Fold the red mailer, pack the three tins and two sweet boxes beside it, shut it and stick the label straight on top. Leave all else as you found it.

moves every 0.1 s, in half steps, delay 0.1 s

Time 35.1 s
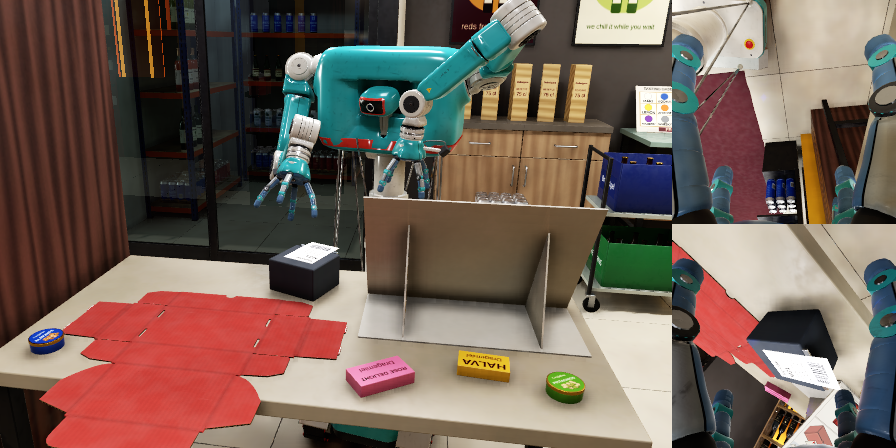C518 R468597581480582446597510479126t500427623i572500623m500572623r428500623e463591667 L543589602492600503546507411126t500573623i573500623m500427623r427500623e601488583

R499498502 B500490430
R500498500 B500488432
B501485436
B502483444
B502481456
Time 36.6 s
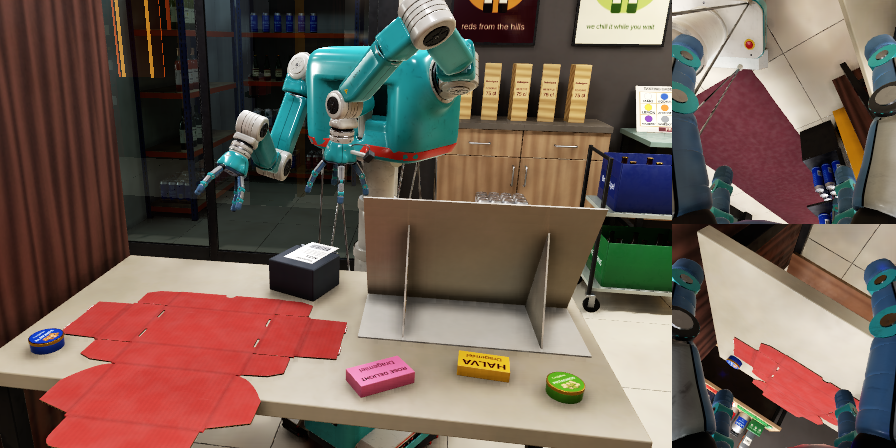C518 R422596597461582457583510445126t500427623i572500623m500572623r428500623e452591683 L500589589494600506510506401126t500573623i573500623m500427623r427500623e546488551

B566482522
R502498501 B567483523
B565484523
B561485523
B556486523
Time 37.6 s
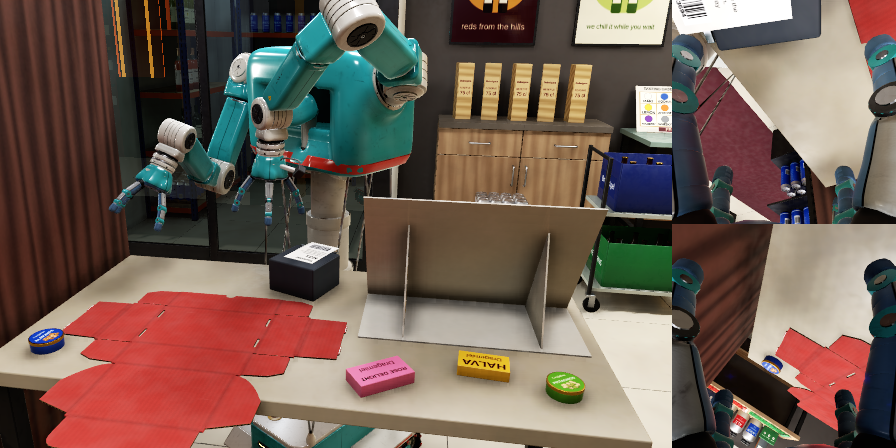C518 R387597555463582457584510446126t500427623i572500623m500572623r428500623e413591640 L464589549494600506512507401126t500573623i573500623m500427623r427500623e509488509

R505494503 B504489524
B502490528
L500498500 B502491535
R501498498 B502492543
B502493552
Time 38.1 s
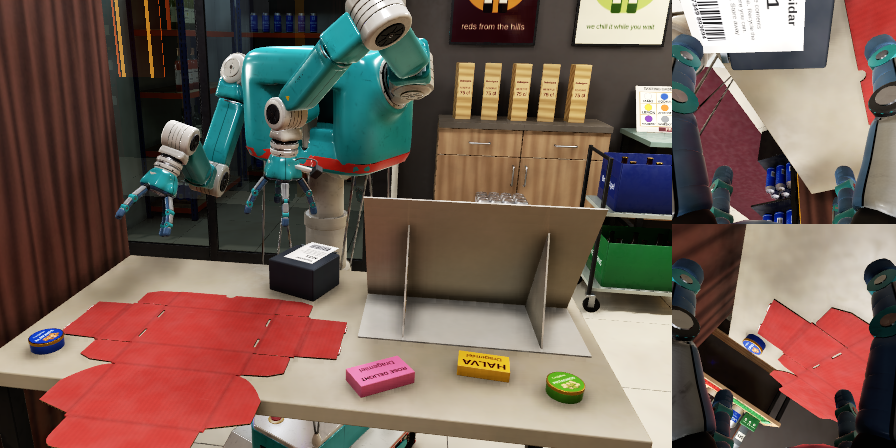C518 R396597543468582452590510457126t500427623i572500623m500572623r428500623e411591630 L474589547493600505524507403126t500573623i573500623m500427623r427500623e523488513

L502498501 B503494560
L503498499 B503496567
R501498498 B502498572
B503500574
B503502575
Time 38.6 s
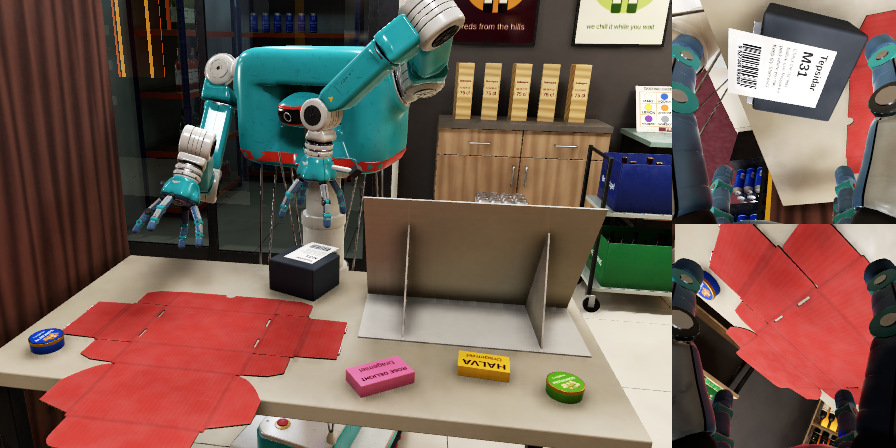C518 R417597523480582446597510479126t500427623i572500623m500572623r428500623e411591612 L492589545492600503546507411126t500573623i573500623m500427623r427500623e547488524

B504503587
B504507578
B502512560
B501513558
R501502491 B500511553
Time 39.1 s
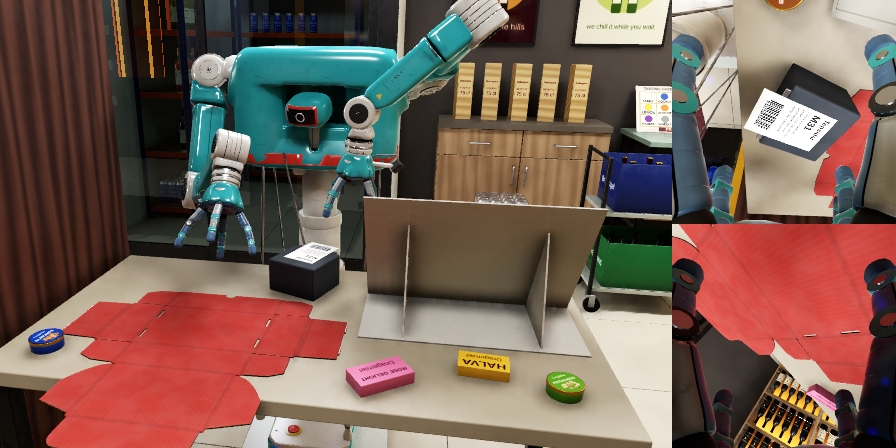C518 R448597505496582443599510507126t500427623i572500623m500572623r428500623e417591589 L513590547491600501569507428126t500573623i573500623m500427623r427500623e573488543

B500513545
B500515536
B499517526
B500517518
R497496505
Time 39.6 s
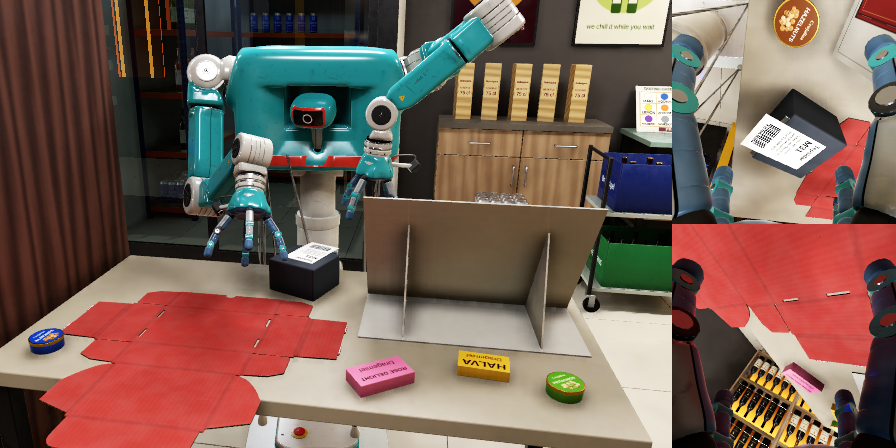C518 R461597502503582443598510519126t500427623i572500623m500572623r428500623e421591581 L521589551491600500577507437126t500573623i573500623m500427623r427500623e581488553

hold
R499498502
hold
hold
L499496502
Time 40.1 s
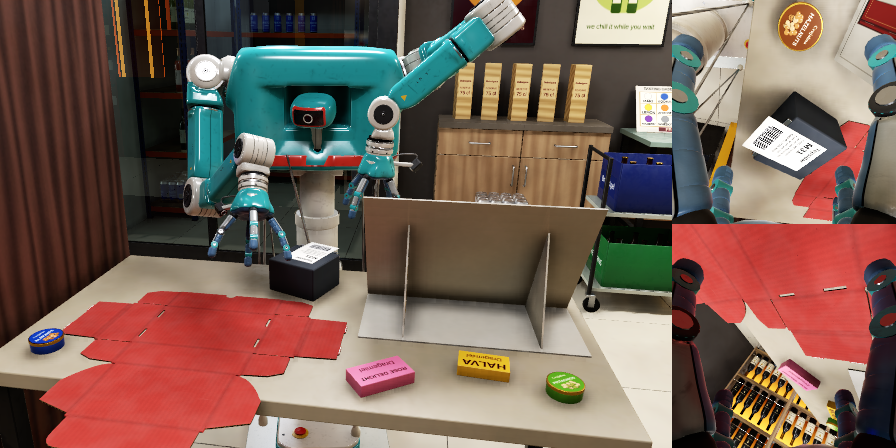C518 R461597502503582443598510519126t500427623i572500623m500572623r428500623e421591581 L521589552491600500577507437126t500573623i573500623m500427623r427500623e581488554

hold
hold
R476500492503500502500t500503500i497500500m500497500r503500500 B500500500
R448502484508500503500t500512500i488500500m500488500r512500500
R427502481510498504500
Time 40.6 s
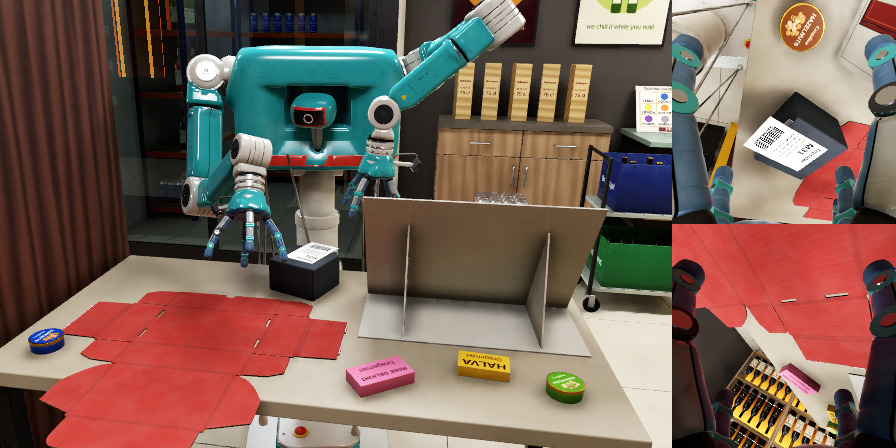C518 R456597502502583445597511520123t500432624i568500624m500568624r432500624e418591581 L521589553491600500578507437126t500573623i573500623m500427623r427500623e581488556

R406506470511500505500t500510499i489500499m500489499r510500499
R391508460514500504500t500507499i490500499m500490499r510500499 L498498496
R382506462516500505500t500506500i489500500m500489500r511500500e447478476
R378506464516500505500t500505500i489500500m500489500r511500500e449474476
R379508463516500505500t500505500i494500500m500494500r506500500
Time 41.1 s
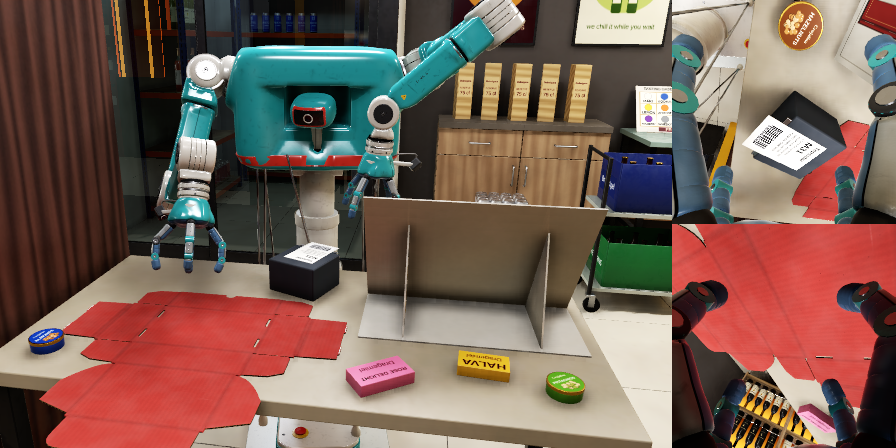C518 R426600491498590457597512522092t500445623i551500623m500551623r449500623e403586574 L521589552491600500577507437126t500573623i573500623m500427623r427500623e581488555

R383508460515498507500t500507500i496500500m500496500r505500500
R383506460516498508500t500501500i498500500m500498500r502500500 L501500503
R383506460517500506500t500505501i485500499m500485499r515500499
R383508460516500505500t500501500i499500500m500499500r501500500
R389508462513498506500t500504500i497500500m500497500r503500500 L502496501
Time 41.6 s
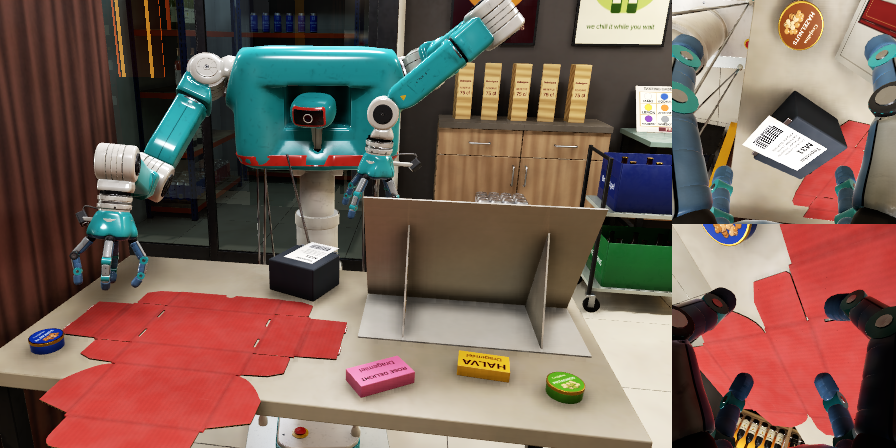C518 R393604479493596472596514525075t500452624i540500623m500540623r460500623e390572564 L521589552491600500577507437126t500573623i573500623m500427623r427500623e581488554

R396510466513500506500i506500500m500506500r494500500
R419518475511500505500i504500500m500504500r496500500
R446526485507500504500
R471528494
R485524498502500501500
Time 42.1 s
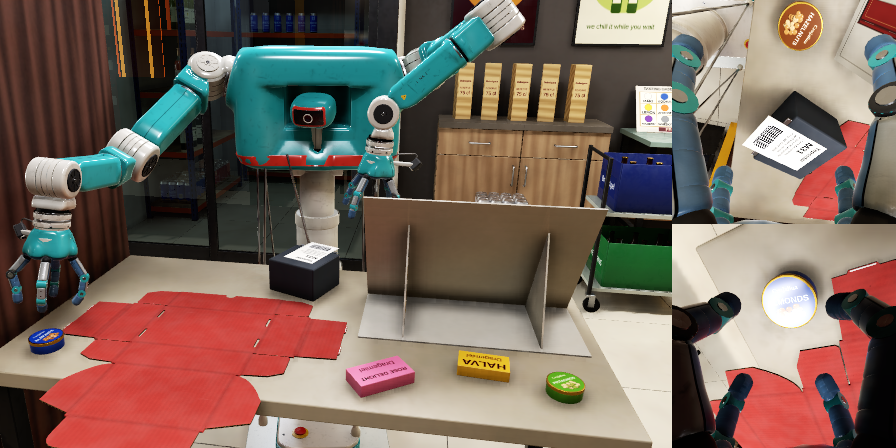C518 R374610473490597480595516527079t500454623i546500623m500546623r454500623e388560556 L521589552491600500577507437126t500573623i573500623m500427623r427500623e581488554

hold
hold
R502498501
hold
hold
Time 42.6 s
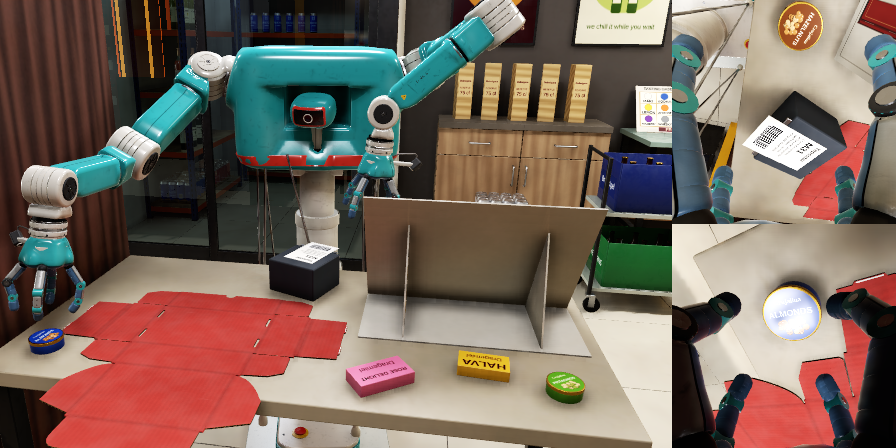C518 R373612473490598481595516527079t500454623i546500623m500546623r454500623e388559555 L521589552491600500577507437126t500573623i573500623m500427623r427500623e581488554

hold
hold
R498518499
R498542496
R498552496
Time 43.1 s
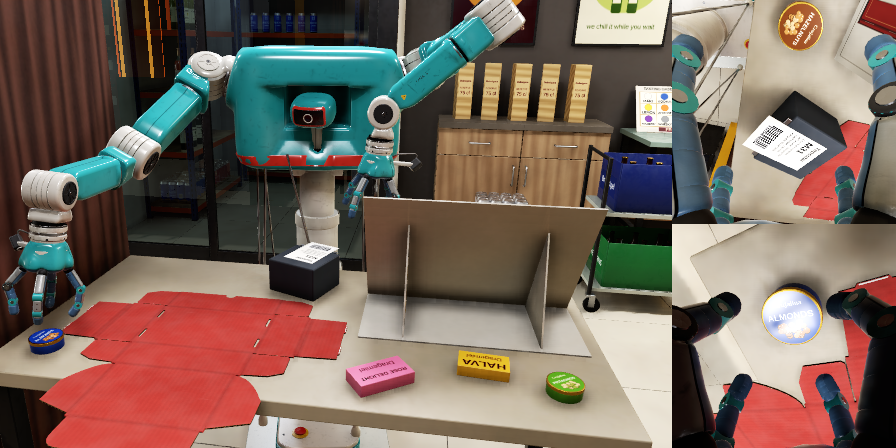C518 R373616472490598481595515527079t500454623i546500623m500546623r454500623e390559554 L521589552491600500577507437126t500573623i573500623m500427623r427500623e581488554

R498552496
R498540499
R502530501
R499514502
hold
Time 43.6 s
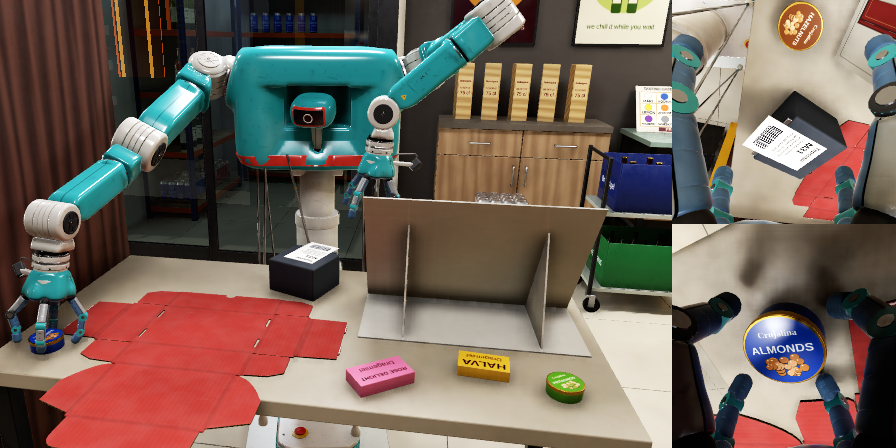C518 R373627471490598480595516527079t500454623i546500623m500546623r454500623e395552549 L521589552491600500577507437126t500573623i573500623m500427623r427500623e581488554

hold
Rt500504500i496500500m500496500r504500500
R501500503t500512500i488500500m500488500r512500500
Rt500512500i488500500r512500500
Rt500512500i488500500m500488500r512500500
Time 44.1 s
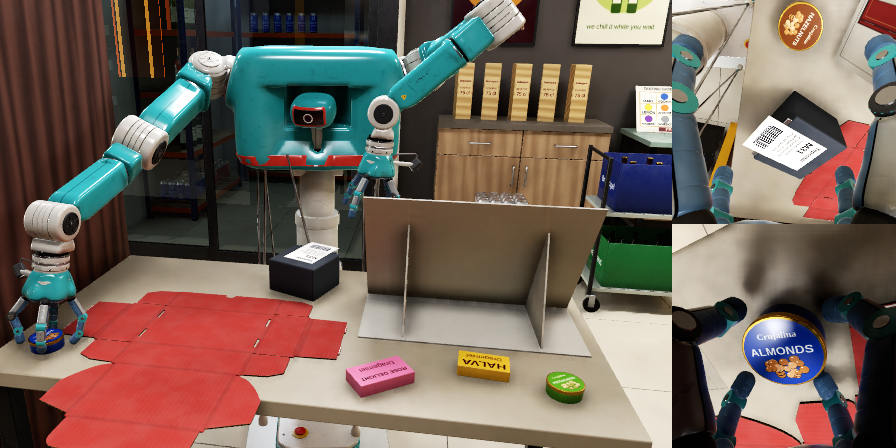C518 R373627471490598481595515527062t500463623i538500623m500538623r462500623e395552549 L521589552491600500577507437126t500573623i573500623m500427623r427500623e581488554

Rt500511500i489500500m500488500r511500500
Rt500506500i495500500m500493500r505500500
Rt500504498i494500498m500495498r506500498
Rt500508496i487500495m500488496r512500495
Rt500513495i482500494m500483494r518500494
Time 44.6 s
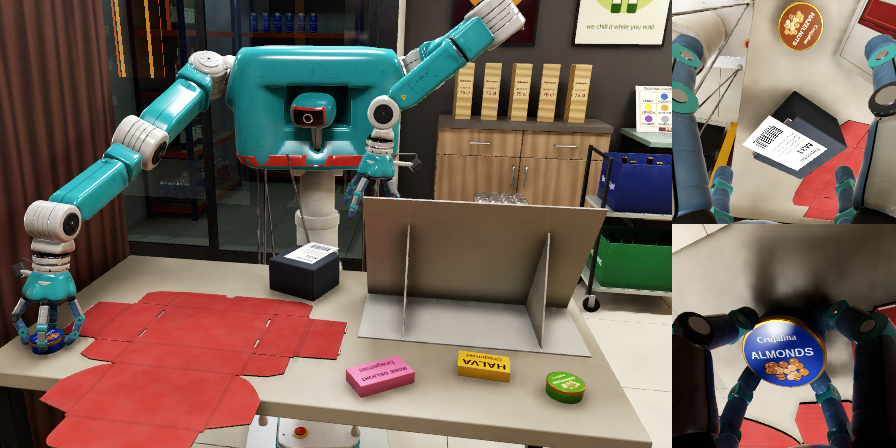C518 R373627471489598481595516527054t500467624i533500623m500534623r467500623e395552549 L521589552491600500577507437126t500573623i573500623m500427623r427500623e581488554

Rt500512496
R499498502
Rr516500495
hold
hold
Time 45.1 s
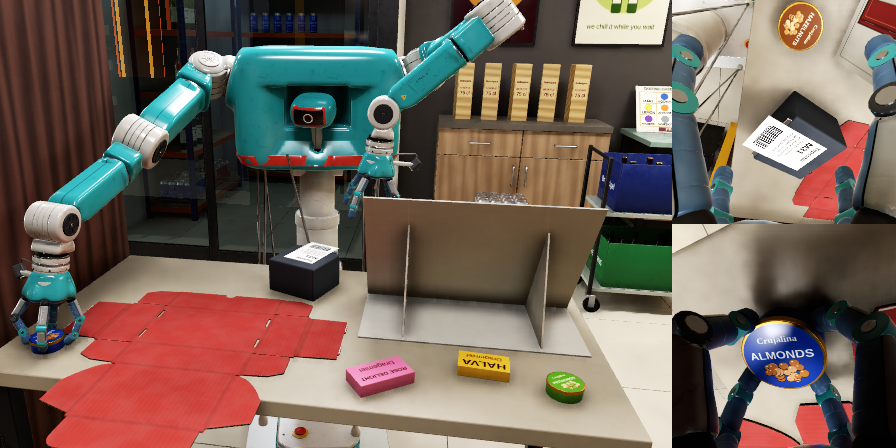C518 R373627471489598480595516527052t500468623i533500623m500533623r468500623e396552548 L521589552491600500577507437126t500573623i573500623m500427623r427500623e581488554

R502478501
R505460503
R513458513499496502500
R530466528500490500500
R547476541500488500500e486566553 L501498503
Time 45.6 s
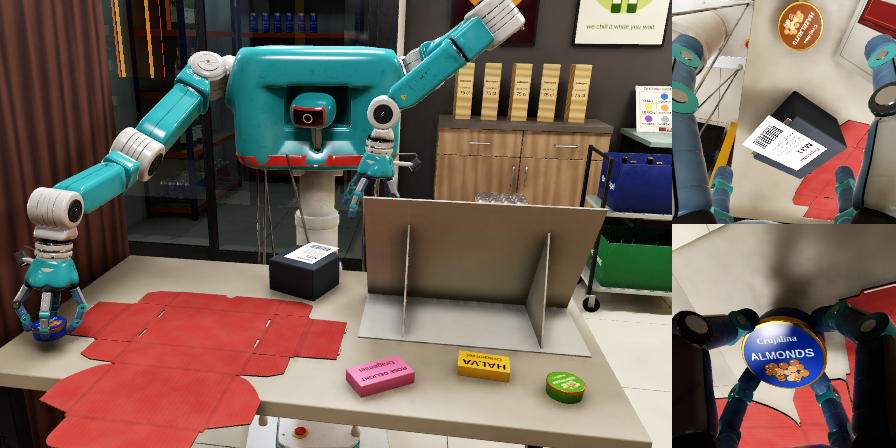C518 R376620474490597480594516530052t500468623i533500623m500533623r468500623e390563557 L521589552491600500577507437126t500573623i573500623m500427623r427500623e581488554

R568484554500484500500e495572561
R587490568500478500500
R600494578500474500500
R606494583498472499500
R606496583499474497500
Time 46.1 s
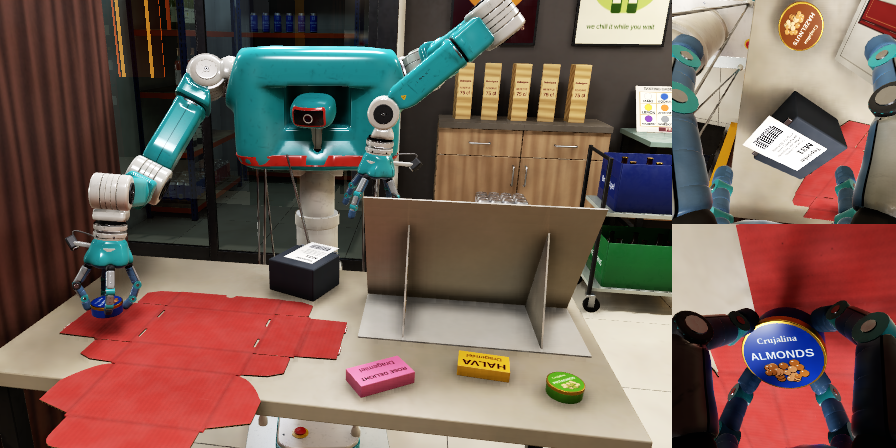C518 R400618493494597478586517548052t500468623i533500623m500533623r468500623e390582575 L521589552491600500577507437126t500573623i573500623m500427623r427500623e581488554

R606496583501474498500e522542551
R605496582500472500500e527538547
R604496583500472500500
R597496591503472499500
R586496600501470498500
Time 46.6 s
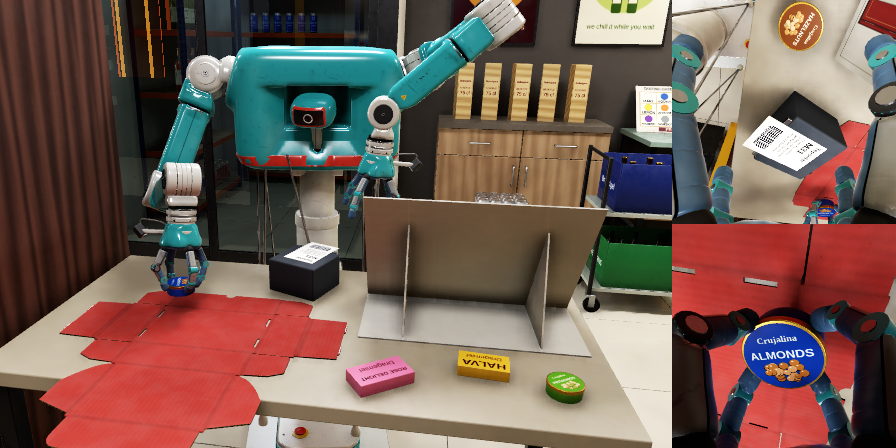C518 R428618517499597477571516569052t500468623i533500623m500533623r468500623e395592589 L521589552491600500577507437126t500573623i573500623m500427623r427500623e581488554

R577496607501468498500e511524558
R575496610501468498500e512522557
R573498609500468500500e509518553
R572498608502468501500e510514549
R568500603503468499500e510512544
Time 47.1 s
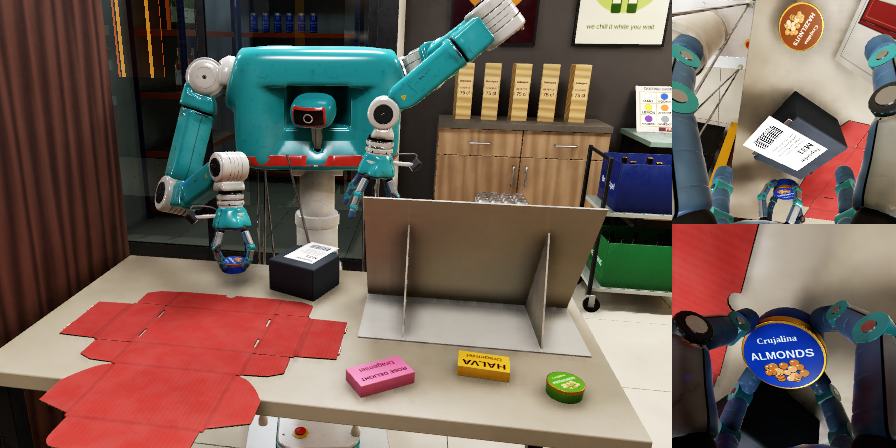C518 R449618547506597478547516587052t500468623i533500623m500533623r468500623e398597604 L521589552491600500577507437126t500573623i573500623m500427623r427500623e581488554

R560506594501472498500
R543518567500482500500
R523534535500490500500
R509538515
R501530506t500511497i484500495
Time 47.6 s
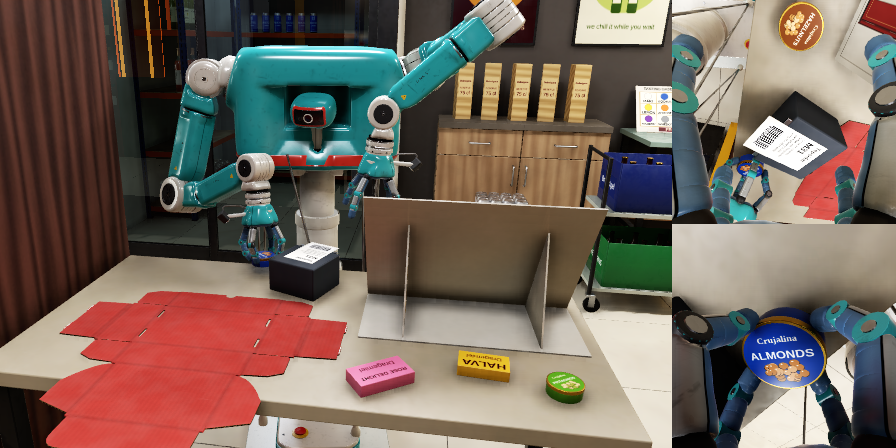C518 R459624563510597480533516593052t500468623i533500623m500533623r468500623e398598612 L521589552491600500577507437126t500573623i573500623m500427623r427500623e581488554

R499520502t500505499i492500498m500492498r508500498
R500510500t500499500i500500501m500501500r500500501
Rt500498500i502500500m500502500r498500500
Rt500497500i503500500m500503500r497500500
Rt500497500i504500500m500503500r497500500
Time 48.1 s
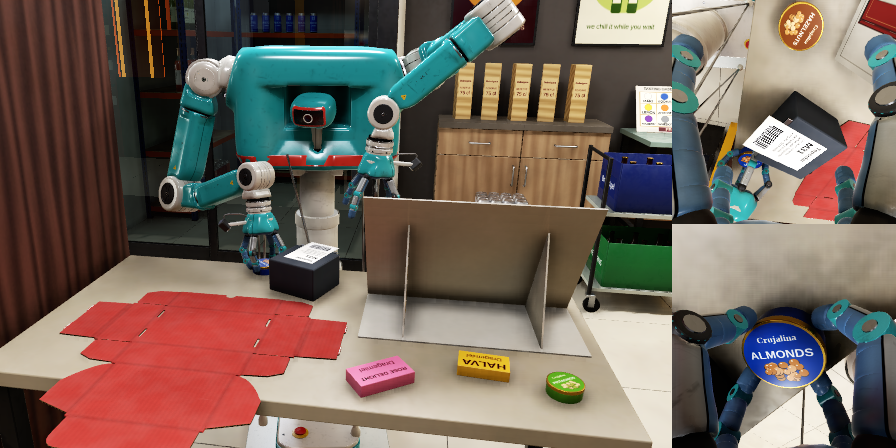C518 R459627563510597480533516593057t500466623i535500623m500536623r465500623e397598613 L521589552491600500577507437126t500573623i573500623m500427623r427500623e581488554

Rt500492500i509500500m500508500r492500500
Rt500492500i511500500m500509500r492500500
Rt500493500i511500500m500509501r493500500
Ri509500500m500508501
Ri507500500m500507501
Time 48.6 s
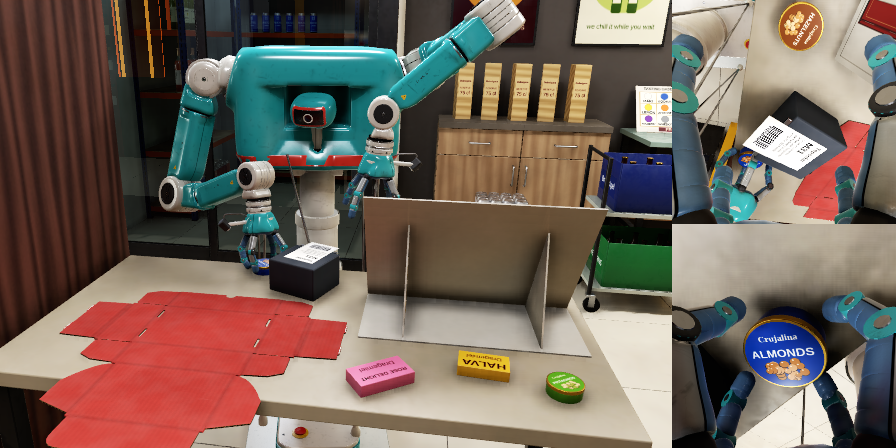C518 R459627562510597480533516593073t500456623i545500623m500543623r457500623e397598613 L521589552491600500577507437126t500573623i573500623m500427623r427500623e581488554

Rm500507500 Li503500499r497500499
Li511500495r489500495
Ri502500500 Li514500492r486500492
Ri501500500m500505500 Li518500488r482500488
Ri500500501m500497500
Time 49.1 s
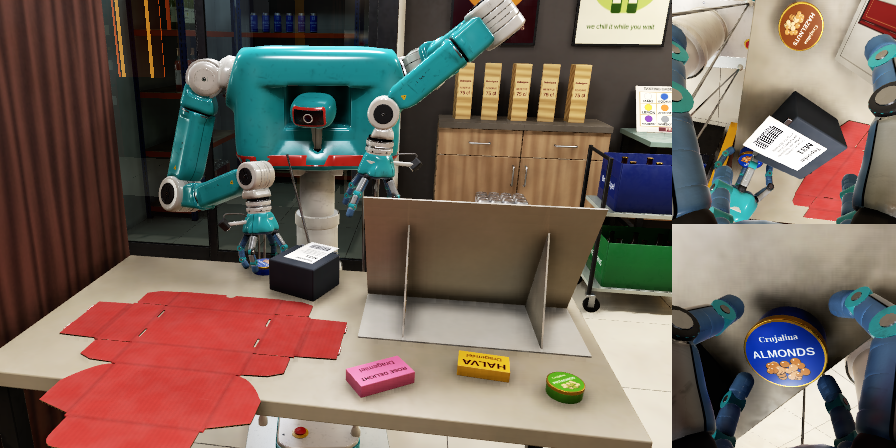C518 R459627562510597480533516593080t500456623i548500623m500549623r456500623e397598613 L521589552491600500577507437126t500573623i586500616m500427623r414500616e581488554

Ri499500500m500495500 Li510500493r490500493
Li505500496r495500496
Ri499500500
R499498502i498500500 Lt500497500i501500499m500503500r499500499
R499476502m500498500 Lt500488500m500512500
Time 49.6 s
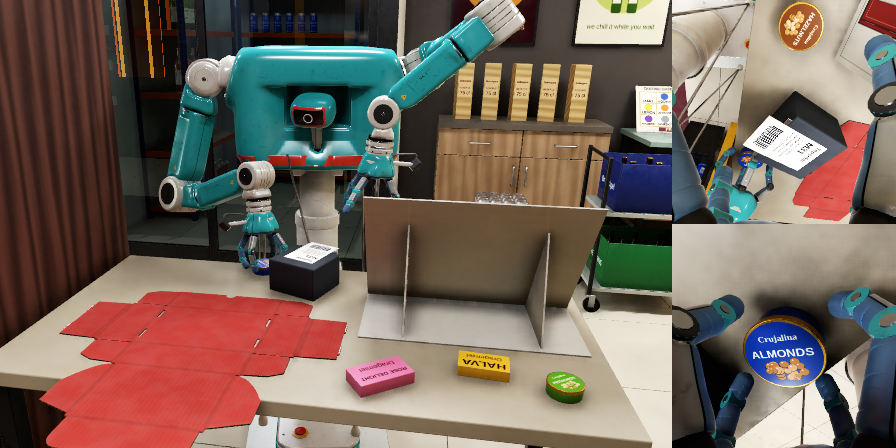C518 R459627563510597480533516593076t500456623i547500623m500545623r456500623e397598613 L521589552491600500577507437126t500572623i596500609m500428623r404500609e581488554

R499452497501504498500i497500500e515504491 Lt500488500m500512500
R493452481503524495500e529506495 Lt500490500m500511500
R483462466505548492500e536508499 Lt500493500m500511500
R476474455507568485500e544508501 Lt500495500m500511500
R473482445508580484500e551508501 Lt500495500m500511500
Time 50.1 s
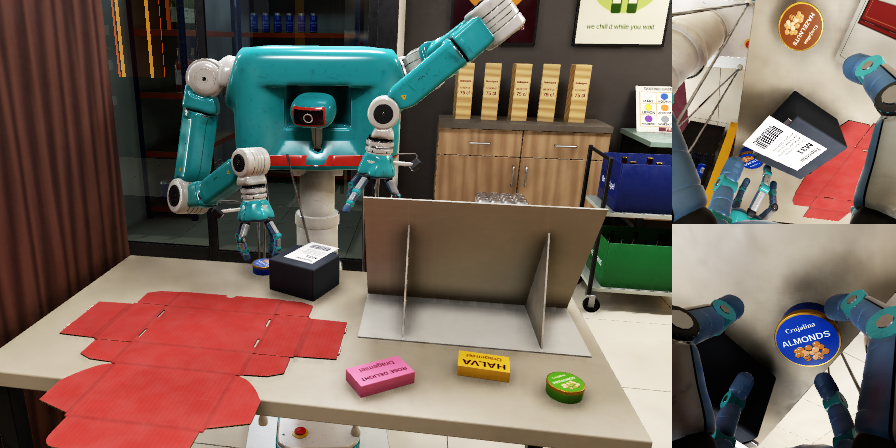C518 R455617556511597480562509578075t500456623i544500623m500544623r456500623e405600612 L521589552491600500577507437096t500556624i596500609m500446624r404500609e581488554

R472486443510584485500e559506496 Lt500494500m500511500
R473486445508582484500e557502491 Lt500493499m500511496
R474488451507572485500e539500482 Lt500492500m500512493
R479488459506560490500e506496468 Lt500492500m500512489
R486490470504544493500e488494469 Lt500492498m500511491
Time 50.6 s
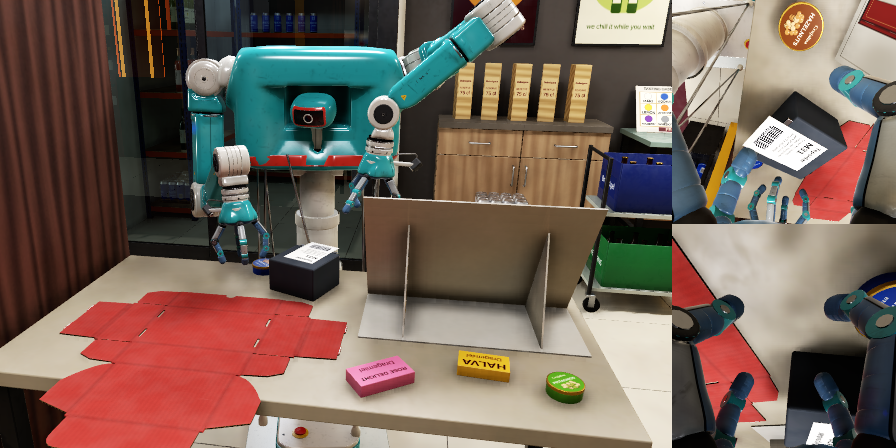C518 R448614541511598482598492518075t500456623i544500623m500544623r456500623e416600607 L521589552491600500577507437068t500546623i596500609m500465617r404500609e581488554

R489494479500528496500e488496481 Lt500492495m500504495
R495496490499514497500e494498491 Lt500490492m500504498
R498496499 Lt500489490
R499496502500500500500 Lt500489495i499500501m500506497r501500501
Lt500502501i501500500m500501500r499500500
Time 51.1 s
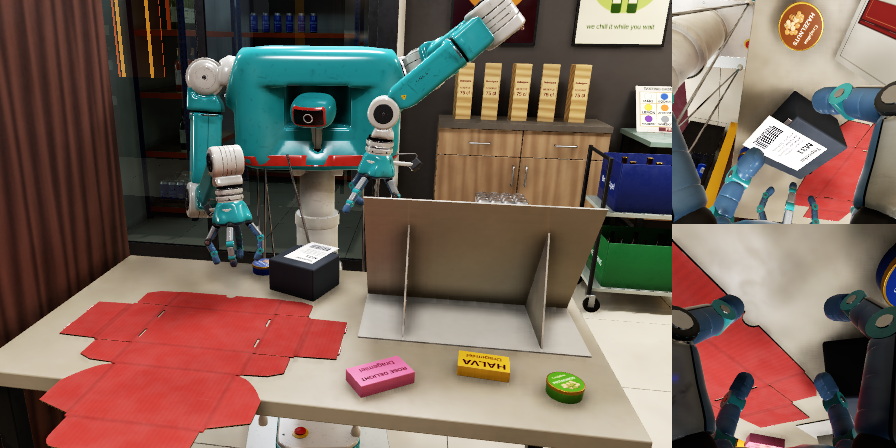C518 R447613539511598481599490505075t500456623i544500623m500544623r456500623e414600605 L521589552491600500577507437044t500530613i596500609m500472611r404500609e581488554

Lt500502500
Lt500500497m500498501
Rt500498501i503500501m500502501r497500500 Lt500496496
Rt500491502i514500501m500508502r488500500 Lt500494497i499500500m500510495r501500500
Rt500483502i534500496m500518502r466500496 Lt500488495i497500502m500520489r503500502
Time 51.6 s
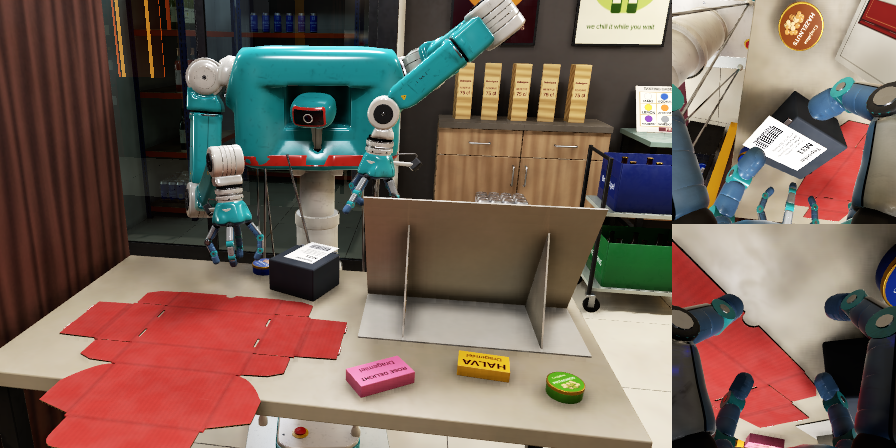C518 R447613538511598481599490505078t500454624i546500623m500545624r455500623e414600605 L521589552491600500577507437044t500529611i595500609m500472611r405500609e581488554

Rt500479500i542500489m500524500r457500490 Lt500484492i495500504m500525483r505500504
Rt500482499i537500485m500521498r465500488 Lt500485491i495500504m500517489r505500504
Rt500489498 Lt500492495i496500503m500506498r504500503
Rt500494498i511500493r490500493 Lt500498500m500498505
Rt500497499r493500495 Lt500501503i498500501r502500501
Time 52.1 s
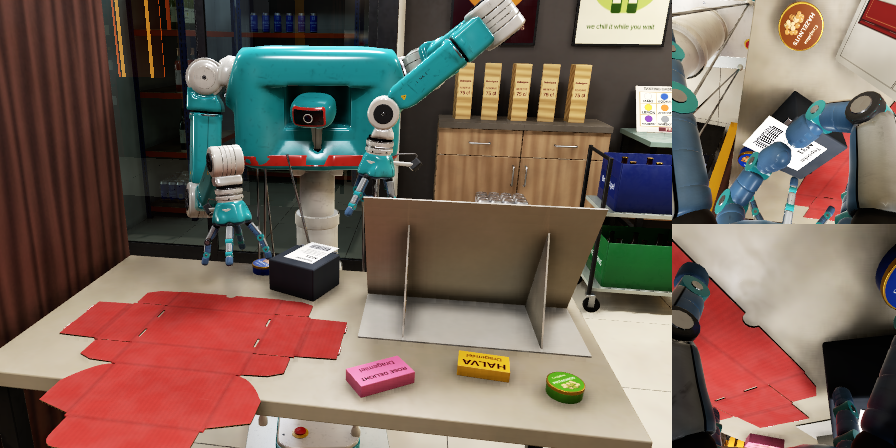C518 R447613539511598481599490505126t500429624i594500610m500570624r408500612e414600605 L521589552491600500577507437003t500511603i586500617m500495600r414500617e581488554

R502498501 Lt500501502m500499502
Rm500504498 Lt500510508i510500493m500485510r490500493 B500500499
Rm500505498 Lt500516507m500479509 B502500492
B507500479
R500498500m500505498e486498496 B511499463
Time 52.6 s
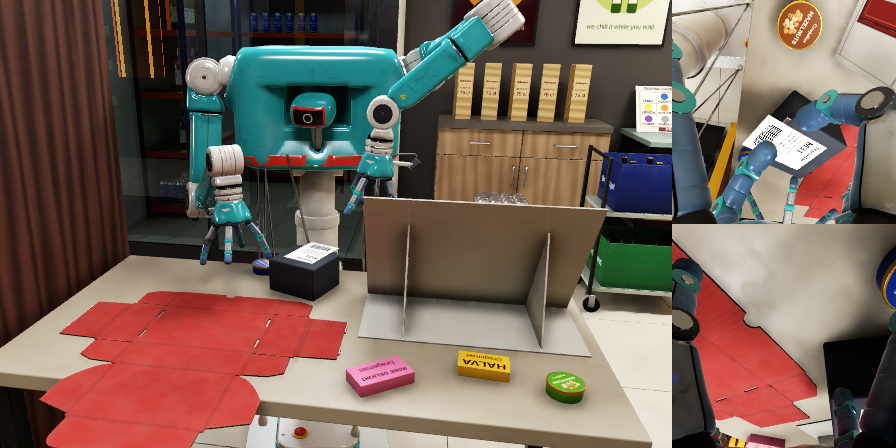C518 R445613538511597480599490503126t500427623i596500609m500573623r404500609e414600605 L520589550491600500576507435035t500525611i591500613m500477610r409500613e579488551

Rm500501500 L497498498m500495501 B515499449
R497498501m500499500 Li503500497r497500497 B518497439
Rm500498501 Li503500497r497500497 B520496435
R499498502 B522494435
Li502500498r498500498 B523491441
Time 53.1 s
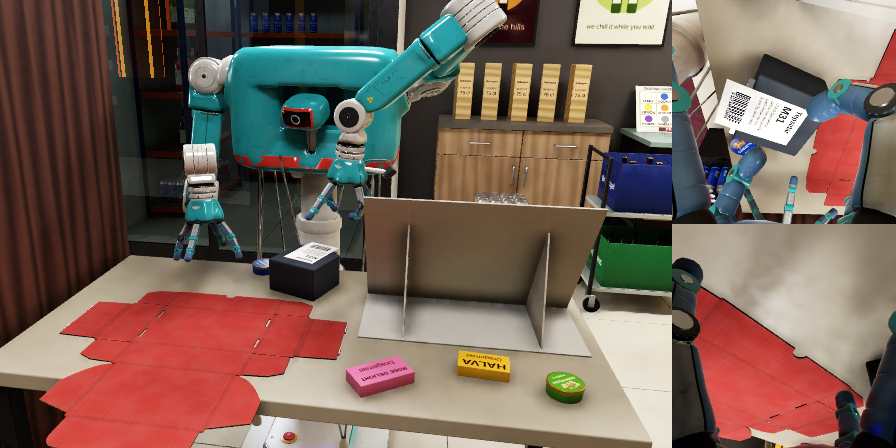C518 R425613542505597478597490477126t500427623i596500609m500573623r404500609e410599614 L500589534491600502557507418043t500528612i592500612m500472611r408500612e558488520

Li502500498r498500498 B522490450
Li502500498r498500498 B519488460
B516486471
R500498500 B513484483
R501498498e517502496 L502498501r496500497 B508482497
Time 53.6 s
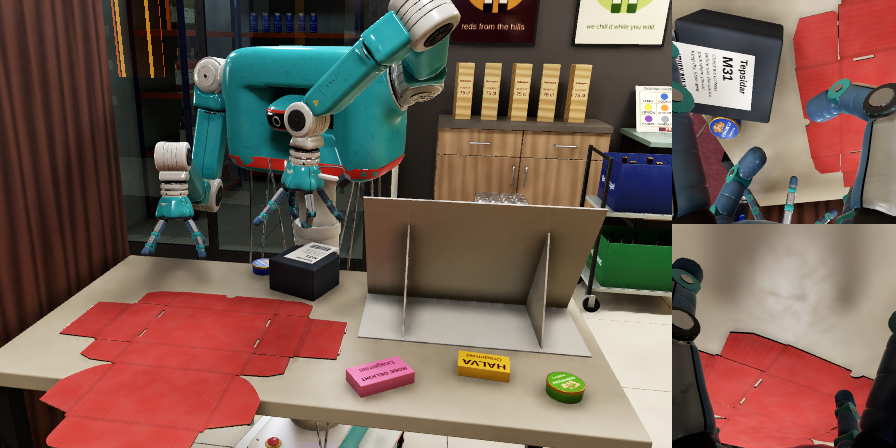C518 R409614546501598478590489458126t500427623i596500609m500573623r404500609e409599620 L481589523492600504539507408043t500528612i590500614m500472611r410500614e535488497

R503496502e501500498 B504482504
hold
Lr497500497
Lr497500497
Lr497500497
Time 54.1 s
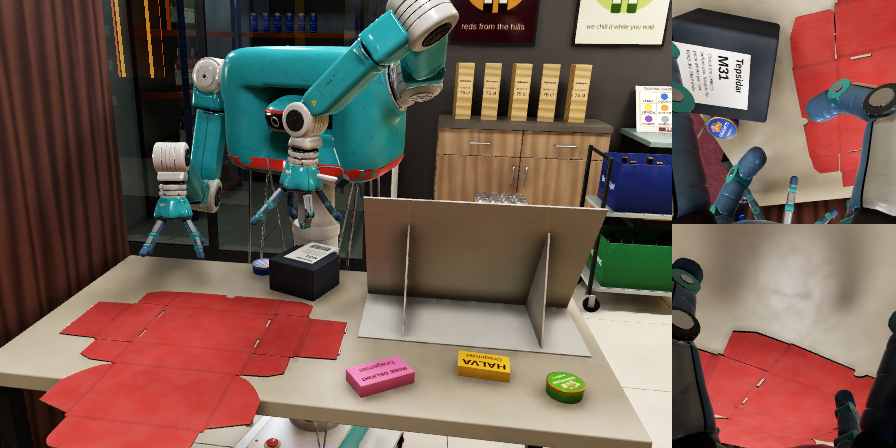C518 R410614545501598478591490459126t500427623i596500609m500573623r404500609e409599619 L482589523492600504540507409043t500528612i590500614m500472611r407500611e536488498

hold
hold
hold
hold
R491504473506490499500t500509500m500491500 L505518492501492498500 B500500500
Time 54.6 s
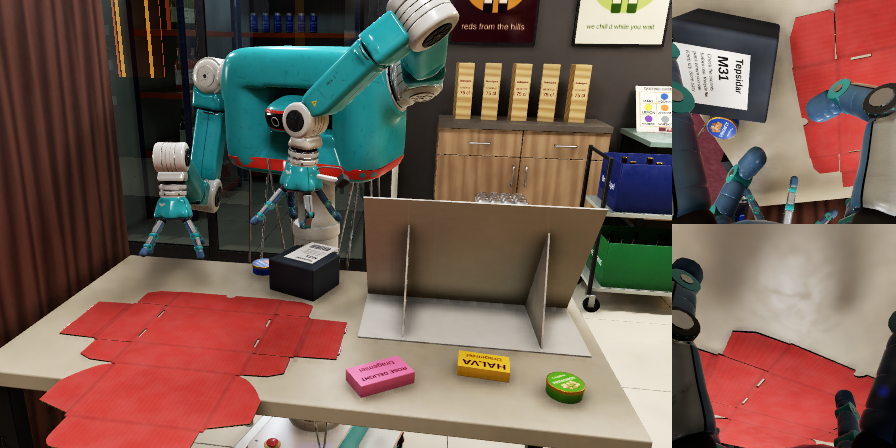C518 R410613545501598478591490459126t500427623i596500609m500573623r404500609e409599619 L482589523492600504540507409043t500528612i590500614m500472611r407500611e536488498

R482510446514480497500t500512500m500488500 L512540481504480498500
R474514432519472495500t500511500m500489500 L517558473504472498500
R474520418519470495500t500509499m500490499 L517574461505468496500
R477528427517474496500t500507500m500490500 L516576467505472496500
R484534450512480496500t500505500m500489500 L515570479503478499500e495552490
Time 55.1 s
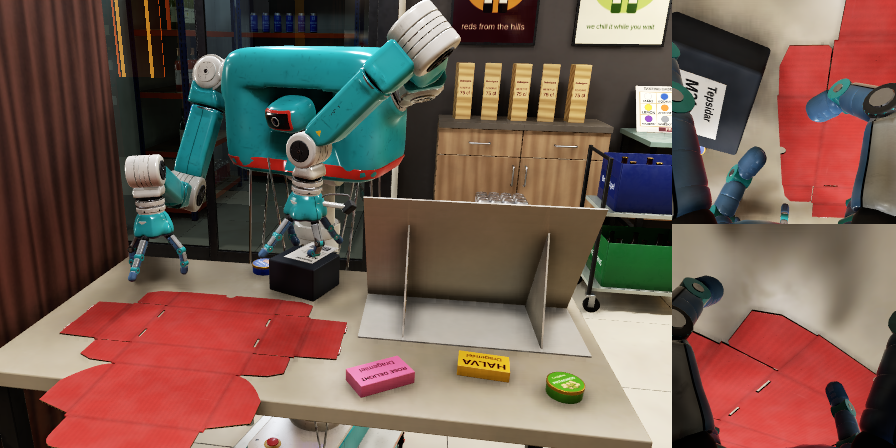C518 R405618529507600493597492478102t500442623i596500609m500558623r404500609e402593603 L485604517494600506559508420043t500528612i590500614m500472611r407500611e537498495

R493536474506488499500t500505500m500489500 L509564489500486500500e491546492
R495532490502494501500t500506500m500489499 L504562493
R499518497500498500500t500507500m500489496 L502562497500498500500
Rt500508500m500488492 L502558501
R502496504t500508499m500487489 L501546503
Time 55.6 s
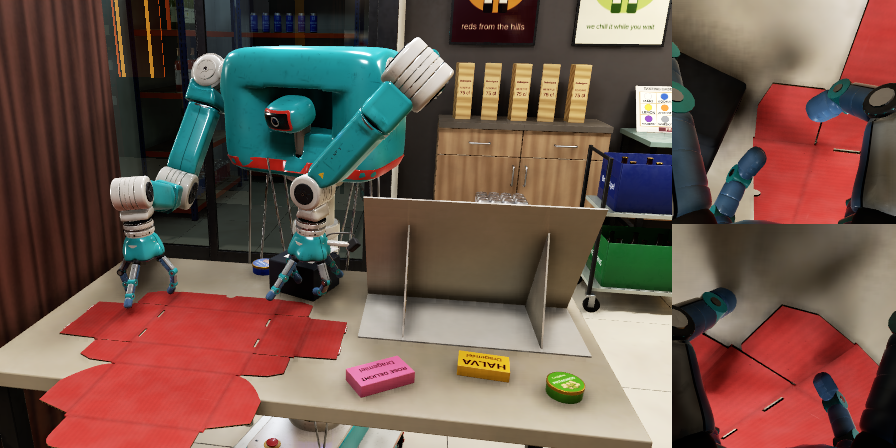C518 R403626523509600499599491486073t500452623i596500609m500539620r404500609e399589595 L487624514494600507566509426043t500528612i590500614m500472611r407500611e534515492

R500496504t500508497m500490491 L499532502
R498498503500502500500t500508494m500496495 L497516501
Rt500510492m500497499 L499504502
Rt500512493m500496499
Rt500512497i498500501m500487494r501500501
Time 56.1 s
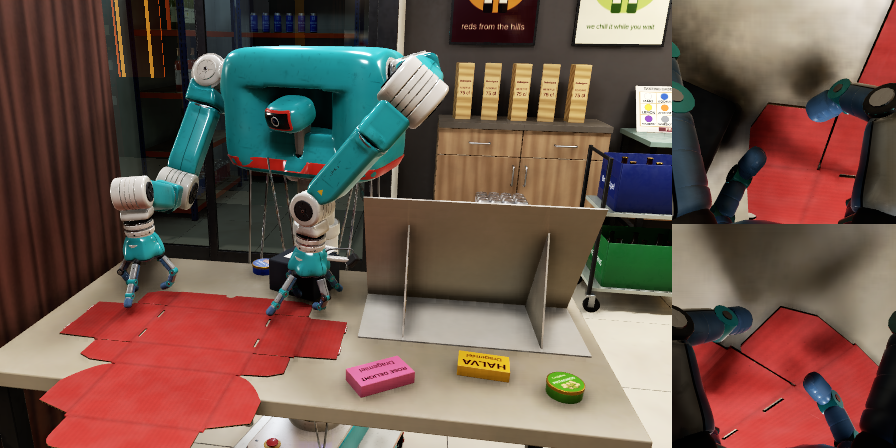C518 R403626523509600499598491485048t500468615i596500609m500528611r404500609e399589595 L487629514494600507566509426043t500528612i590500614m500472611r407500611e533520493

Rt500499500i500500499m500500499r499500499
Rt500498497i501500499m500503501
R498504499t500499497 L500504500
R495524497m500500501r499500499 L502518501
R496532495t500506498i497500503m500489495r501500501 L497526501
